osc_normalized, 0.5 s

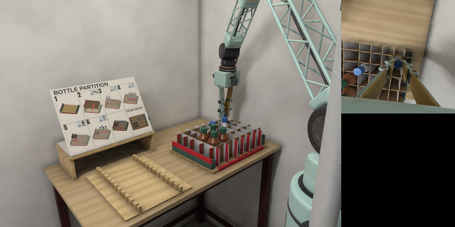R 731 -338 149, 6 0 -100, 0 -100 0, 28. Camera -198 757 620, 75 -58 -31, -62 -78 -4

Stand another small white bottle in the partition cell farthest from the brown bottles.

[0.000, 0.000, 0.000, 0.000, 0.000, 0.000, 0.53]
